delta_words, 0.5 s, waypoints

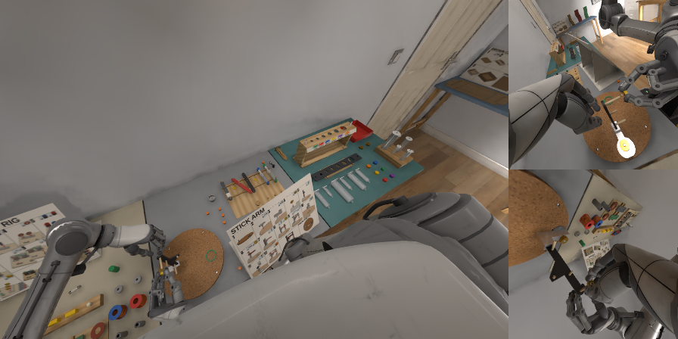R -292 642 67, -47 0 88, -80 42 -43, 7, tips 17 38 134, 26 61 135, 7 61 135, -11 46 60. L -345 637 137, 10 98 -19, -88 0 -48, 10, tips 16 -37 134, 25 -63 135, 7 -64 135, -11 -65 131. Base. Head -24 52. Camera 851, 0 79 61, 100 0 0

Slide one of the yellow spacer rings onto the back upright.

R right 1 close 7t498513496i498493497m500493496r500499501 L down 1 away 1 open 1t500500500i500500500m500500500r500500500 B500500500
